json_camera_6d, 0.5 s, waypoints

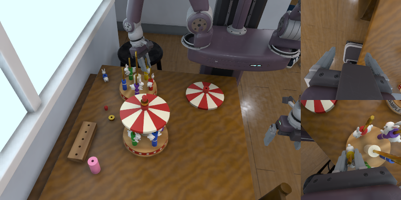R -21 -163 1141, 27 79 55, -61 58 -55, 24. L 470 153 818, 0 68 73, -99 -11 11, 94. Base. Camera 829, 0 -68 -73
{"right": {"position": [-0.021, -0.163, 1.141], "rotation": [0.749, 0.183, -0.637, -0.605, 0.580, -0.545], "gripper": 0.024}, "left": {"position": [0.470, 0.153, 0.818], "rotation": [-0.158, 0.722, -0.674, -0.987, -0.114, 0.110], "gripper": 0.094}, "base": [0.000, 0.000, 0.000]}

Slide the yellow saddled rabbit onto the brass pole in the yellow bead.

{"right": {"position": [-0.021, -0.163, 1.141], "rotation": [0.747, 0.181, -0.639, -0.606, 0.581, -0.543], "gripper": 0.037}, "left": {"position": [0.470, 0.154, 0.817], "rotation": [-0.158, 0.721, -0.674, -0.987, -0.115, 0.109], "gripper": 0.094}, "base": [0.000, 0.000, 0.001]}
